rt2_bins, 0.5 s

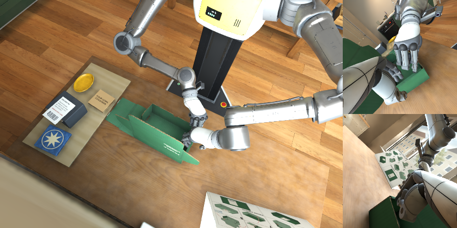R 522 99 93, 52 21 -83, 49 72 49, 0, tips 22 48 87, 19 50 134, 6 47 80, -10 44 71. L 580 122 108, 6 0 -100, 4 100 0, 36, tips 14 -25 134, 24 -77 136, 7 -77 135, -11 -77 131. Base. Camera 951 109 989, -45 -14 -88, -44 89 9

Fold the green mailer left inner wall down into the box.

0 120 127 152 128 130 128 255 128 128 128 128 128 128 128 128 128 128 128 128 126 137 109 128 130 128 123 127 133 128 128 123 128 128 123 128 128 123 128 128 128 128
